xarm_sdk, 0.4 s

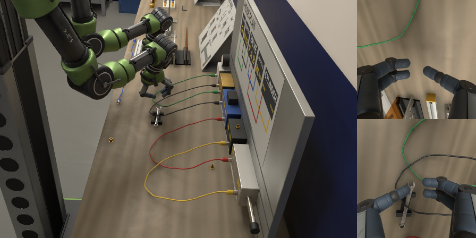R 358 228 62, 23 26 -94, 92 26 30, 20, tips 0 -19 129, 12 18 131, -12 18 131. L 345 454 66, 26 -8 -96, -92 28 -28, 22, tips 0 20 130, 12 -19 131, -12 -18 131. Base. Camera 403 -996 826, 3 81 -58, 100 0 5
right.set_servo_cartesian([358.2, 227.9, 62.1, 162.4, -10.5, 109.4])
right.set_gripper_position(138)
right.move_thumb(0.0, -19.3, 129.5)
right.move_index(11.5, 18.4, 130.7)
right.move_middle(-11.5, 18.1, 130.5)
left.set_servo_cartesian([345.4, 453.7, 65.7, -163.9, -0.1, -107.2])
left.set_gripper_position(145)
left.move_thumb(0.0, 20.1, 129.5)
left.move_index(11.5, -19.0, 130.6)
left.move_middle(-11.5, -18.1, 130.5)
base.move(0.0, 0.0, 0.0)

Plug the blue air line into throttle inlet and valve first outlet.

right.set_servo_cartesian([251.2, 264.7, 51.2, 172.5, -2.4, 97.7])
right.move_thumb(0.0, -18.9, 128.9)
right.move_index(11.5, 18.0, 130.9)
right.move_middle(-11.5, 18.2, 130.5)
left.set_servo_cartesian([249.6, 507.3, 50.7, -169.6, 0.1, -92.9])
left.move_thumb(0.0, 20.3, 129.6)
left.move_index(11.5, -19.5, 130.8)
left.move_middle(-11.5, -18.0, 130.6)
base.move(-0.1, 0.0, 0.0)
